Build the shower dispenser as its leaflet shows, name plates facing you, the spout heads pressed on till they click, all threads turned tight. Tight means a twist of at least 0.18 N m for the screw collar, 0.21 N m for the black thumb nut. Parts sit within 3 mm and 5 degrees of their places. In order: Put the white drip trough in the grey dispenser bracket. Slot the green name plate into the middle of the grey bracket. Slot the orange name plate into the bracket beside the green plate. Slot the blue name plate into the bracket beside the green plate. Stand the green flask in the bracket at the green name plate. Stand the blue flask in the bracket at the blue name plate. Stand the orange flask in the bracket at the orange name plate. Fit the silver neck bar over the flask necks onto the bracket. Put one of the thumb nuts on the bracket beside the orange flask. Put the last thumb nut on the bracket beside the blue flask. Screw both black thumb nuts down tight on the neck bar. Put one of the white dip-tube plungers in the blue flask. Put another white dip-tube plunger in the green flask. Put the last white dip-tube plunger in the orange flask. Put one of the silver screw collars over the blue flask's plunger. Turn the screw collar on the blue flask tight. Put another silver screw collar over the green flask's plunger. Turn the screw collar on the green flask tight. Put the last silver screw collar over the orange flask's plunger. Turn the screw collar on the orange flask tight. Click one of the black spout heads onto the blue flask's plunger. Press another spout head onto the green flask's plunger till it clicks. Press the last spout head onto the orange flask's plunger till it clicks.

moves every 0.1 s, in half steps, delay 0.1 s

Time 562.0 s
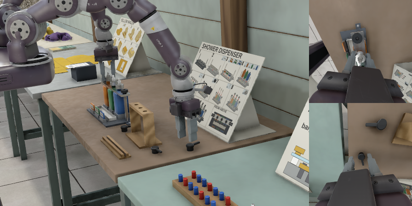C516 R517647636502600501437500578041e475533638 L445624761499600500600501496031e418503752

L496498501500612500500
L496498501500612500500
L496498501500612500500
L496498501500612500500
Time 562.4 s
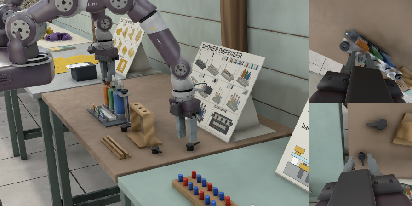C516 R517647636502600501437500578041e475533638 L445624761499600500556500417031e417503752

L496498501500612500500
L495498503500614500500
L495498503499612502500
L495498503499610502500
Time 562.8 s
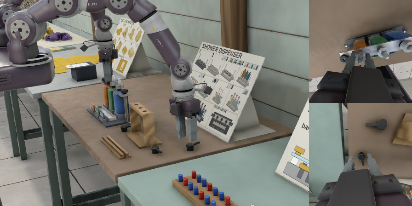C516 R517647636502600502437500578041e475533638 L445624761499600500476500403031e418503752

L495498503500612500500
L495498503500614500500
L495498503500612500500
L495498503500612500500
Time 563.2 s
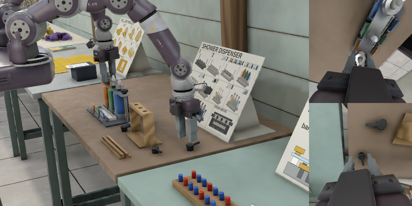C516 R517647636502600501437500578041e475533638 L445624761500600500412500453031e417503752

L495498503500612500500
L497498503500612500500
L497498503500612500500
L497498503500612500500
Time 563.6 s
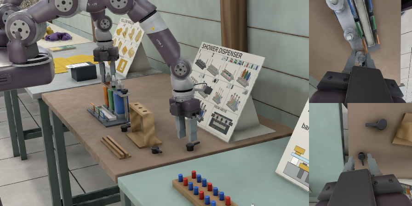C516 R517647636502600501437500578041e475533638 L445624761499600500405500533031e417504752

L497498503500614500500
L497498503500606500512
L497498503500566500500
hold
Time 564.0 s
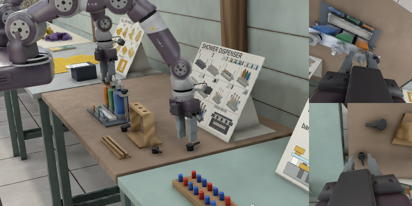C516 R517647636502600501437500578041e475533638 L445624761499600500449500586043e417504752

hold
L498498501500492500500
L498498501500454500500
L498500501500412500500
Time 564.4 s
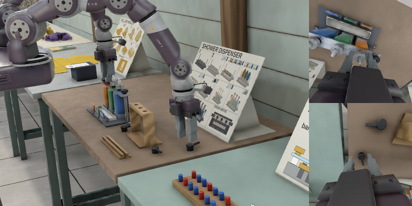C516 R517647636502600501437500578041e475533638 L445624762499600500439500579043e417504752

L498500499500390500500
L498498499500388500500
L498498499502386501500
L498498501502388501500
